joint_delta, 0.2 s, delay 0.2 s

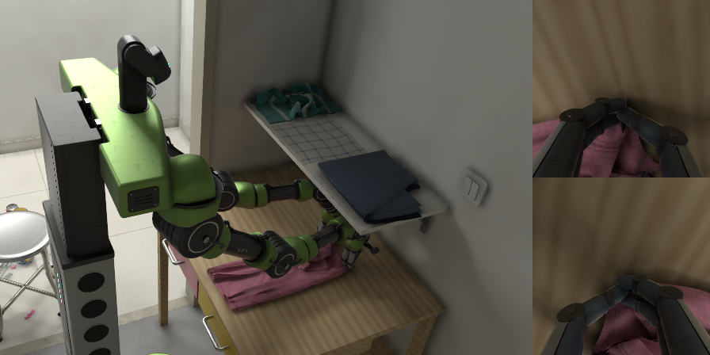R joints -13 43 45 9 -49 166, 755 -46 768, 0 0 -100, -91 -41 0, 0, tips 0 -1 141, 12 3 144, -12 3 144. L joints -10 40 51 12 -53 162, 750 90 768, 0 0 -100, 91 -41 0, 0, tips 0 3 141, 12 -2 143, -12 -8 145. Torso joints 548. Base. Camera -272 -1109 2104, 42 70 -58, 89 -45 10

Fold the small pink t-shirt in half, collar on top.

R490399671470529508500t500514492i500488494m500489495 L493406653483541498500t500486492i500510495m500515494 B500500500
